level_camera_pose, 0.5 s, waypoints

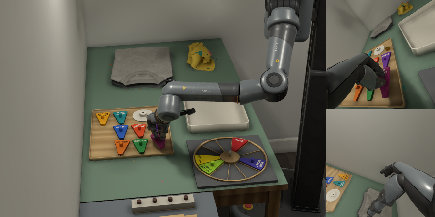R -93 701 2014, 0 100 0, -98 0 18, 96, tips 17 -13 122, 29 106 123, 6 107 125, -18 107 121. L -47 1138 1660, -3 100 6, 43 7 -90, 3, tips 17 -38 124, 24 -56 124, 6 -58 125, -13 -40 62. Base. Camera 1189, -2 52 85, 100 3 0
R477675753500600500402500518096t500500500i500500500m500500500r500500500 L488784665497600506543507410003t500500500i500500500m500500500r500500500 B500500500

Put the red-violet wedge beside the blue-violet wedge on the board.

L514773662499600507512507401000t501486495i500506498m500506497r500499495
